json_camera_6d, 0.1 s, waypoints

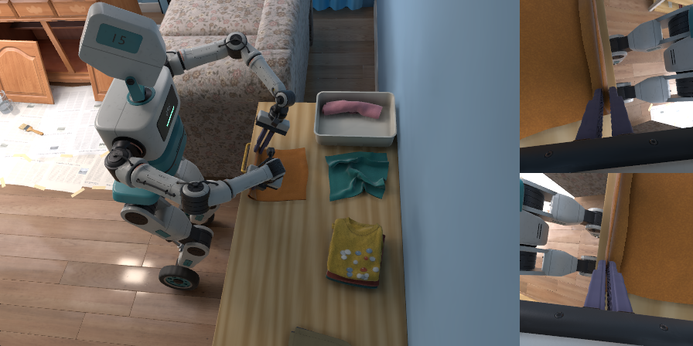R -30 50 1785, -31 24 92, 92 32 23, 4. L -5 -96 1893, -40 72 57, -92 -33 -23, 12. Base. Camera 1493, -11 -60 -79
{"right": {"position": [-0.030, 0.050, 1.785], "rotation": [0.243, -0.914, 0.324, 0.919, 0.324, 0.226], "gripper": 0.004}, "left": {"position": [-0.005, -0.096, 1.893], "rotation": [-0.026, 0.617, -0.786, -0.917, -0.327, -0.226], "gripper": 0.012}, "base": [0.000, 0.000, 0.000]}

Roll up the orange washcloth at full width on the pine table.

{"right": {"position": [-0.024, 0.051, 1.784], "rotation": [0.278, -0.908, 0.314, 0.873, 0.375, 0.310], "gripper": 0.005}, "left": {"position": [0.001, -0.096, 1.892], "rotation": [0.011, 0.612, -0.791, -0.871, -0.383, -0.308], "gripper": 0.010}, "base": [0.000, 0.000, 0.000]}
